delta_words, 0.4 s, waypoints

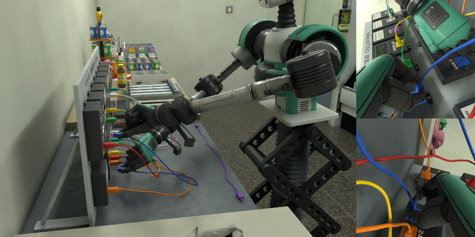R -180 510 997, -85 50 -15, 16 -1 -99, 3, tips 16 36 124, 15 62 125, 7 45 62, -10 43 56, -22 42 51. L -173 368 948, -90 41 -15, 16 0 -99, 4, tips 17 -33 124, 16 -59 126, 7 -45 63, -10 -43 56, -22 -42 51. Base. Camera 1336, 0 32 95, 100 1 0

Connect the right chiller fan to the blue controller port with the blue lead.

R left 7 up 3 near 3 tipaway 1 ccw 2 close 2t500509497i501491498m500500501r500500500l501499500 L left 7 up 6 near 2 cw 5 tipright 1 close 4t499491497i501510497m500500500r500500500l501500501 B500500500
